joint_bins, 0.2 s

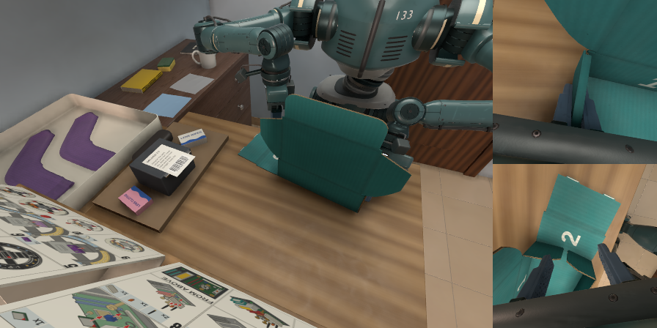R joints 89 48 -77 113 -86 99 -49, 415 -179 116, 1 4 -100, -91 -42 -3, 65. L joints 80 37 -93 116 -139 73 -104, 504 86 29, 61 -12 -78, -19 -98 0, 9. Torso joints 360. Base. Camera 934 -8 526, -61 -32 -73, -41 91 -5

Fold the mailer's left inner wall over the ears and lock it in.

121 143 130 135 124 124 67 150 128 128 128 128 128 128 128 17 128 128 128 128
